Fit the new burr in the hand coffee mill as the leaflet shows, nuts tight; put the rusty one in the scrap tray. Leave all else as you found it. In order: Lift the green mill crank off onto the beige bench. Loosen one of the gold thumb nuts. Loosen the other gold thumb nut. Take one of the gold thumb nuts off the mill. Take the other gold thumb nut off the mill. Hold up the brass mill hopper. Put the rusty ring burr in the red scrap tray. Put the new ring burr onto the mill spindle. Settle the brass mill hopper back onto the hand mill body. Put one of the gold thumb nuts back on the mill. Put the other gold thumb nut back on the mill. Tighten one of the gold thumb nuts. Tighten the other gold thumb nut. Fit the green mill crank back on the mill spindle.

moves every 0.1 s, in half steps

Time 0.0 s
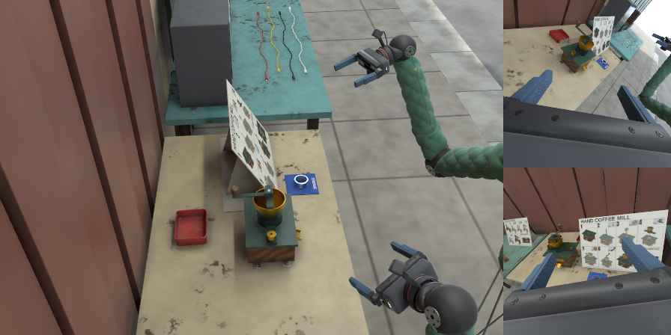C540 R567710617411522460459501591110e669810629 L557716430458539582579471554110e602804329

R503496496 L503498496
R503494496 L501496497
R503488496e497492499 L501490497e500494504
R502480499e499484498 L504480498e500486504
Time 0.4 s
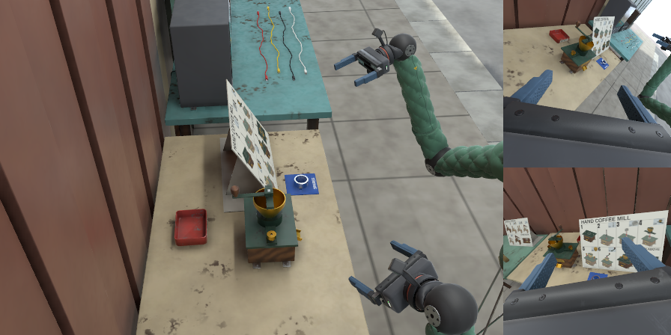C540 R567708617411522460459501591110e669810629 L556714430458539582579471554110e602803329

R504472498e499474498 L504472498e502478504
R504464498e499468498 L503466496e501472502
R503456496e498460501 L501458497e499462503
R501450497e497454504 L501450497e496456502
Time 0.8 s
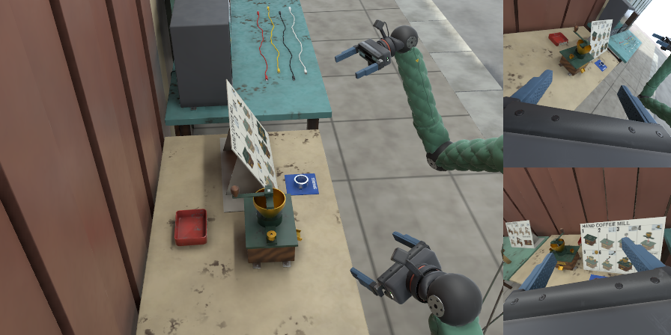C540 R567701617411522460459501591110e669803629 L556707431458539582579471554110e602796329

R501442497e495448507 L503444496e492450502
R504448498e496452504 L503450496e495456503
R504454498e498458501 L504454498e497460504
R503456496e499460498 L504458498e500462504
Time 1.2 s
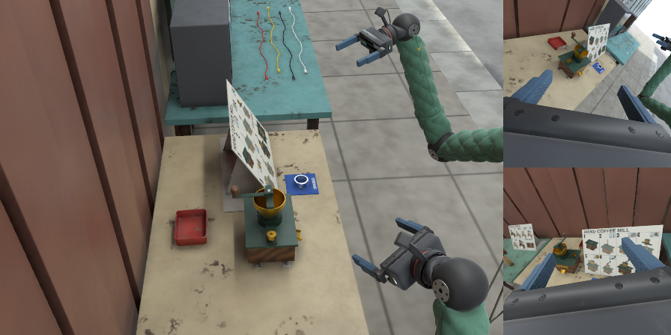C540 R567691617411522460459501591110e669793630 L557696430458539582579471554110e601786329

R503454496e497458499 L504456498e502462504
R503454496e497456499 L501454497e500460504
R504452498e497456499 L501452497e499458503
R504452498e498456501 L503454496e499460503
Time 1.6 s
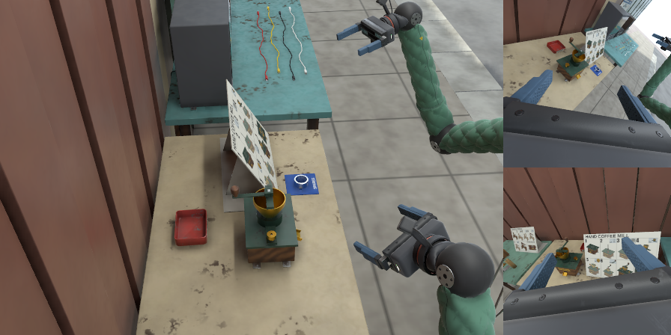C540 R567681617411522460459501591110e669784630 L556687430458539582579471554110e601777329

R501454497e498456501 L503456496e499462503
R501456497e497458499 L504458498e502462504
R503456496e497458499 L504456498e500462504
R504454498e497458499 L503456496e500462504
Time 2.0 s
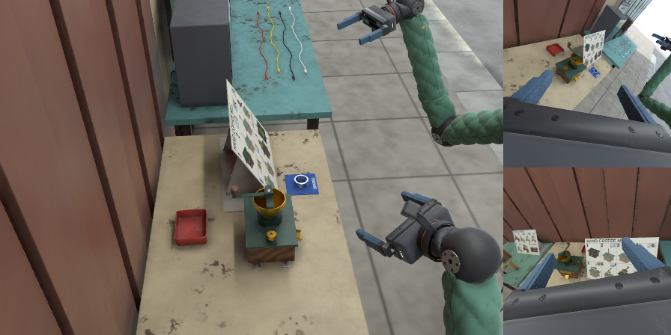C540 R567672617411522460459501591110e669775630 L557678431458539582579471554110e601768329

R504450498e496454502 L501452497e499458503
R503454496e497458499 L501456497e501462502
R503454496e497458499 L503456496e499460503
R503456496e497460499 L503458496e500464504
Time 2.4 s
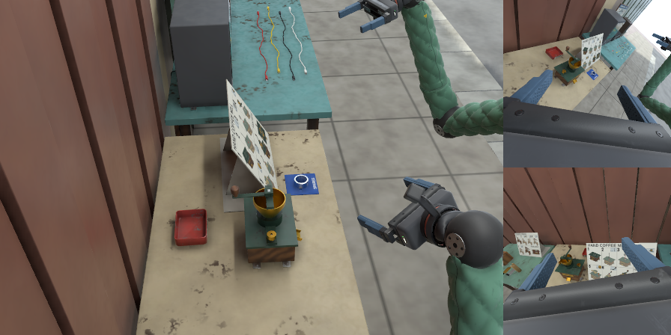C540 R567663617411522460459501591110e669765630 L556669430458539582579471554110e601759329

R503454496e498458501 L503456496e498462505
R503456496e497458499 L504456498e500462504
R504456498e497458499 L504456498e501460502
R504456498e497460499 L503458496e501462502
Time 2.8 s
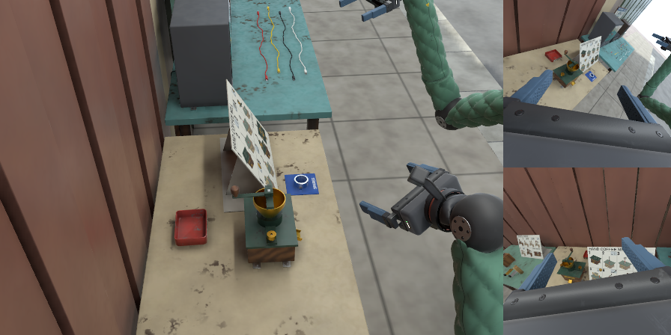C540 R567654617411522460459501591110e669757630 L557660431458539582579471554110e601750329

R503454496e496456502 L503454496e497462504
R503454496e498458501 L503456496e498462505
R503458496e497460499 L503460496e500464504
R503456496e497460499 L503458496e502464504
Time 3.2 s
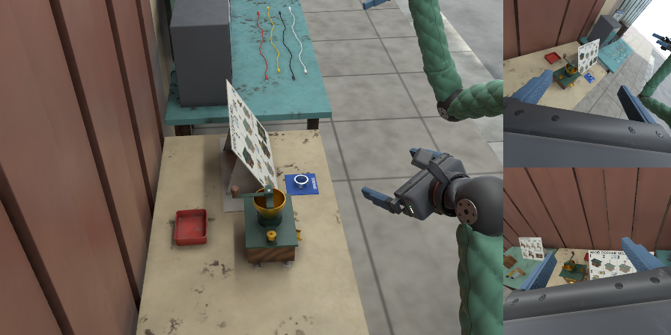C540 R567646617411522460459501591110e669748630 L556652430458539582579471554110e601741329

R503456496e497458499 L503456496e500462504
R504454498e497456499 L503454496e500460504
R504458498e498460496 L504460498e502464504
R503464496e499464494 L504466498e509470504
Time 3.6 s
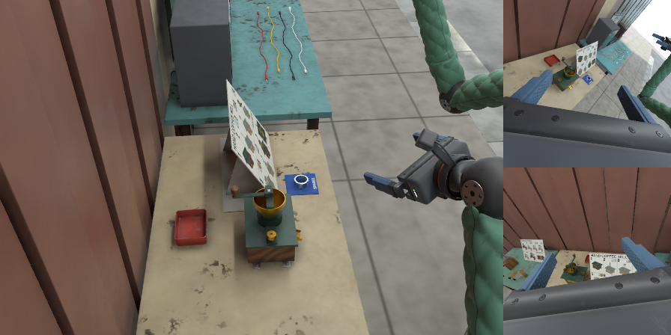C540 R567637617411522460459501591110e669739630 L557643431458539582579471554110e601732329

R503474496e499474494 L503474496e507478505
R503482496e499484498 L503484496e502488504
L501492497
hold
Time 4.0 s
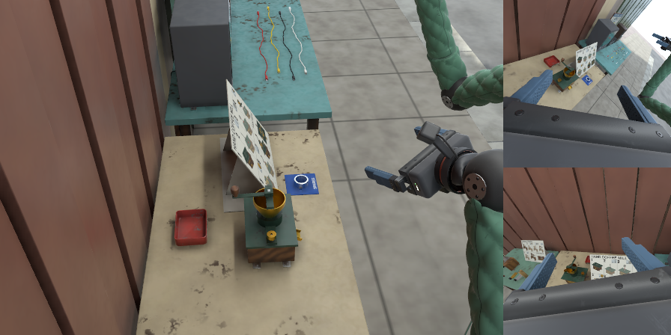C540 R567635617411522460459501591110e669736629 L556641431458539582579471554110e603729329

hold
hold
hold
R502500495501500497460 L499508507499498498460
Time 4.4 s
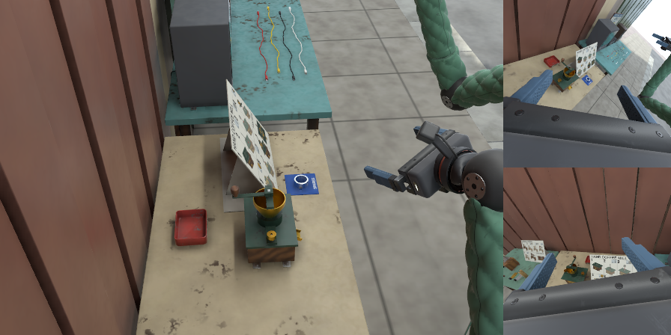C540 R567635617411522460459501591110e669735629 L556641431458539582579471554110e602729329

R495510491499500494460 L493522521496496496460
R488522486499502489460 L483540542491492491460
R484530481498504483460 L472558561488488486460
R483536479499504480474 L467572573486484485460e468506543
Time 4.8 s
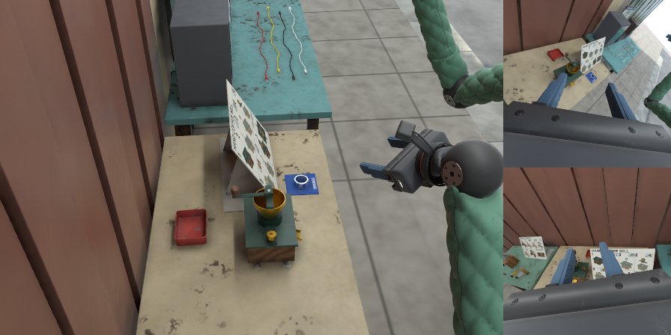C540 R564641614413531461461506592035e671734630 L551651442456548576572469562056e599729333

R482536478498504479500 L466576575484484486500e464508554
R481538476498504479500 L467576577486482485500
R484536477499504480500 L467576577486482485500
R484536477499504480500 L467576577484480486500
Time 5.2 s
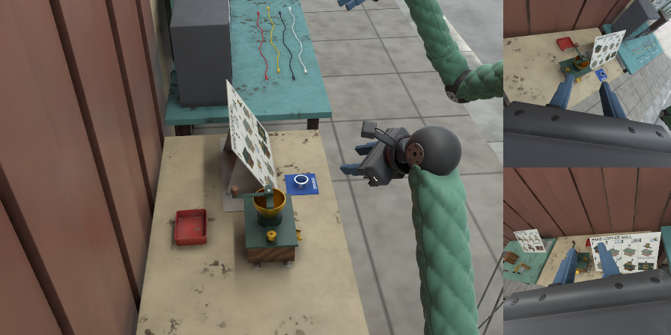C540 R559650610418543463465513593036e673731633 L543669459453561564560469574044e592730344

R483536475501504479500 L467574577485480488500
R482538478501506479500e494478514 L467574577485480488500
R484538477498506479500 L467576577486480489500
R482538478498506479500 L467576577486478489500e468502570
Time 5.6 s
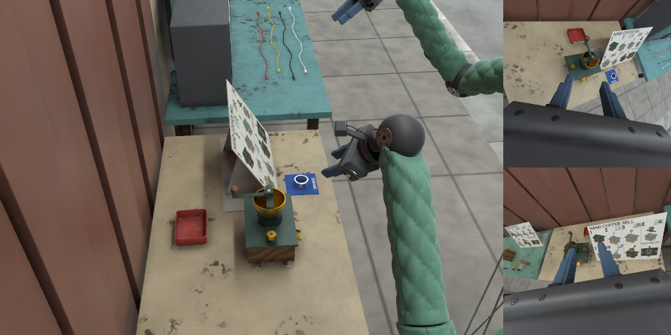C540 R555659605424555466472519594036e674727636 L536685476451572549546473585044e585732359

R484536477501506479500 L466572575487478491500e462480553
R484536477501506479500 L466572575485478492500e450456539
R483536475499506480500 L466574575485476492500e443438533
R484534477500506482500 L466572575486476494500e439432540
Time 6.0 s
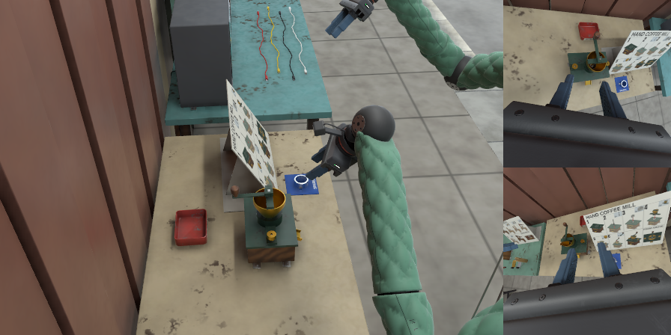C540 R550667601432566469479523595036e672722639 L528702493448579532529481594044e575725368

R484536477502508481500 L467572577487478496500e440432550
R485536479501508479500 L467572577487478496500e441432561
R484536477501508479500 L465572578487476496500e442426572
R483536479502508481500 L466570575487476497500e447424581
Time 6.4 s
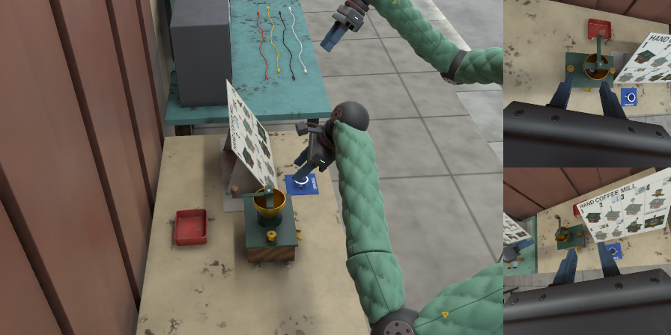C540 R546676597441576474488524596036e669718641 L520718510447583514512491599044e563710380

R484534477502508481500 L467568573487478497500e453426589
R486534476502508481500 L468566565490480498500e465446591
R484536477502508481500 L468564556491482500500e482478590
R484536477502508481500 L469560536496488500500
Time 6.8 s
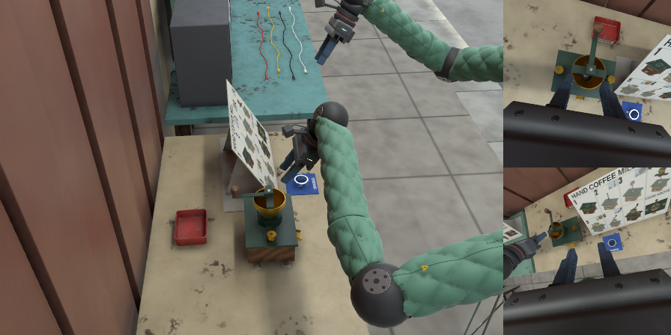C540 R542685593451584478498524597036e663715642 L513733524446584500498499600044e556699396

R483534475502510481500 L469554518497494499500
R486532476504510482500e466482499 L470548502
R487530478504508485500e475468508 L474540497
R491522487503506487500e478478505 L482530496
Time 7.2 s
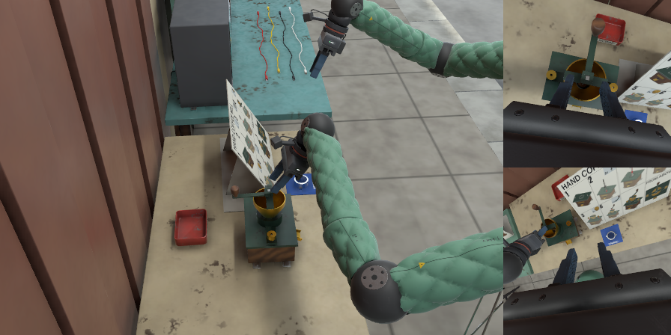C540 R538693589461590483507522597036e657711642 L506744525447585498496500600044e557702401

R495512491501504493500e478496496 L490518498
R500504496501502497500
R501498497
R503496496500500500500
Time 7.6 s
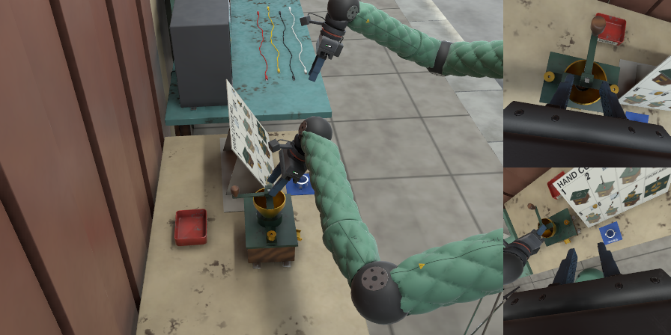C540 R537694588463591484509521597036e656709642 L505746525447585498496500600044e557703401

R503496496
hold
hold
R503494496
R504492496 L504494496
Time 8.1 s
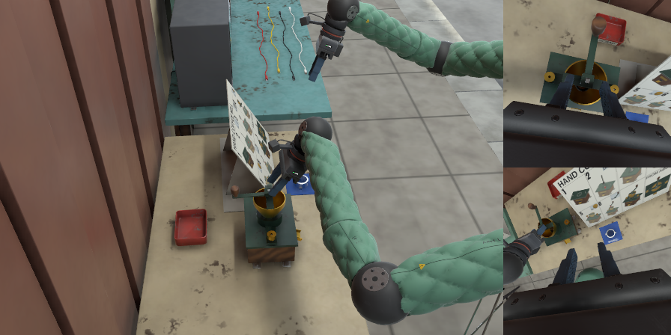C540 R537694588463591484509521597036e655710642 L505746525447585498496500600044e557703401

hold
hold
hold
Re496496500
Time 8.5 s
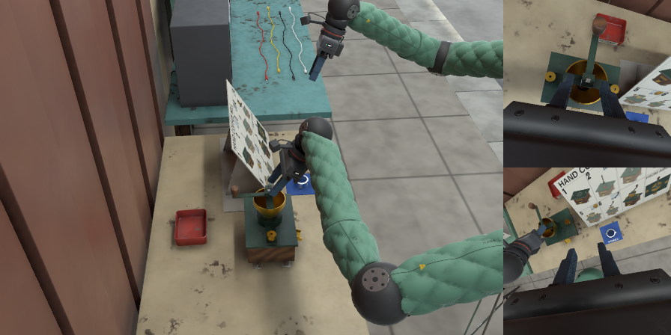C540 R538694588463591484509521597036e655709642 L505745525447585498496500600044e557703401

Re503470514
Re512448528
Re513442529
Re511444526
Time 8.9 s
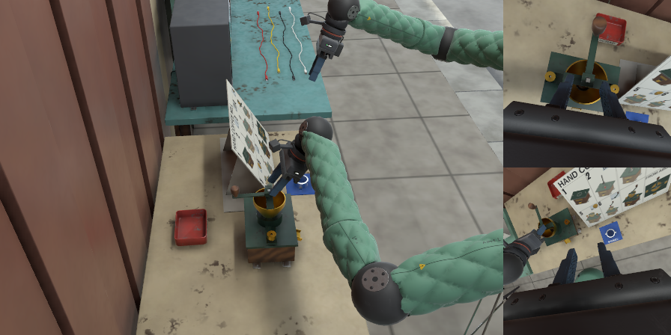C540 R538694588463591484509521597036e659699648 L506745525447585498496500600044e557703401

Re509444522
Re507448519
Re504448516
Re505454515
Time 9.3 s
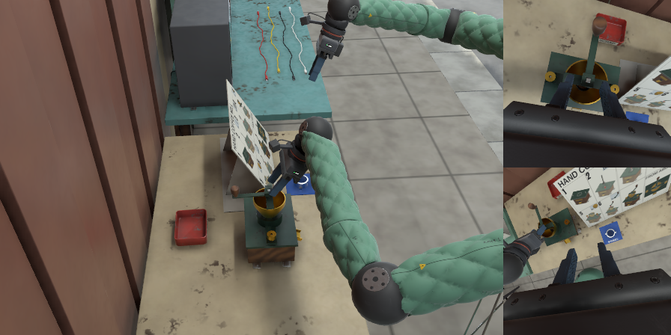C540 R538694588463591484509521597036e662686653 L505745525447585498496500600044e557703401

Re501460511
Re500462509
Re499466507
Re498470505
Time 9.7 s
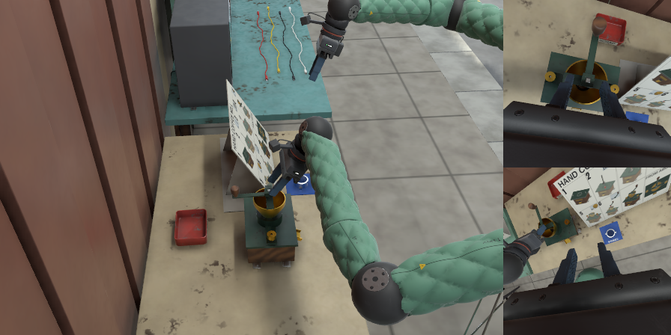C540 R538694588463591484509521597036e665676656 L505745525447585498496500600044e557703401

Re496470504
Re498470505
Re495472503
Re491476500
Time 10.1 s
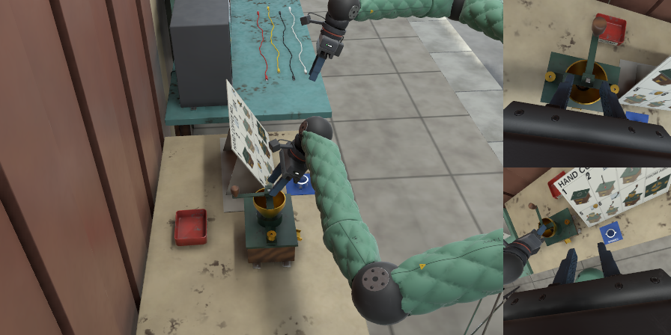C540 R538694588463591484509521597036e666668658 L505745525447585498496500600044e557703401

Re491480500
Re491480500
Re491478500
Re494478501
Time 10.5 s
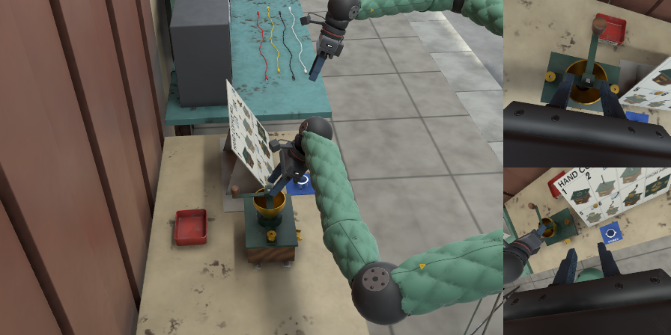C540 R538694588463591484509521597036e667662659 L505745525447585498496500600044e557703401

hold
hold
hold
hold
L499500498
